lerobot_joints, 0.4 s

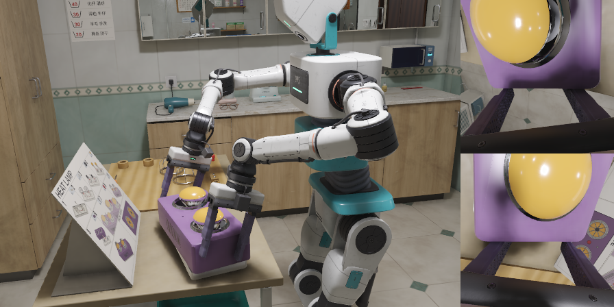R joints 88 4 -105 78 -109 69 -27, 544 37 75, 34 2 -94, 89 30 33, 85. L joints 79 75 -98 120 -123 71 -22, 442 379 73, 31 17 -93, -91 -24 -35, 84. Torso joints 388. Base. Camera 519 1317 625, -11 -95 -30, -99 13 -4
{"right_j1.pos": 87.9, "right_j2.pos": 3.6, "right_j3.pos": -105.0, "right_j4.pos": 77.6, "right_j5.pos": -108.9, "right_j6.pos": 69.1, "right_j7.pos": -27.4, "right_grip.pos": 67, "left_j1.pos": 79.3, "left_j2.pos": 74.6, "left_j3.pos": -97.6, "left_j4.pos": 119.6, "left_j5.pos": -122.5, "left_j6.pos": 71.4, "left_j7.pos": -21.5, "left_grip.pos": 66, "t1.pos": 387.6, "forward.pos": 0.0, "left.pos": 0.0, "turn_left.pos": 0.0}

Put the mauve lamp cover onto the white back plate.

{"right_j1.pos": 87.3, "right_j2.pos": 1.6, "right_j3.pos": -105.1, "right_j4.pos": 77.0, "right_j5.pos": -109.2, "right_j6.pos": 68.8, "right_j7.pos": -25.6, "right_grip.pos": 66, "left_j1.pos": 78.8, "left_j2.pos": 72.5, "left_j3.pos": -97.9, "left_j4.pos": 119.6, "left_j5.pos": -123.3, "left_j6.pos": 71.7, "left_j7.pos": -19.3, "left_grip.pos": 66, "t1.pos": 385.9, "forward.pos": 0.0, "left.pos": 0.0, "turn_left.pos": 0.0}
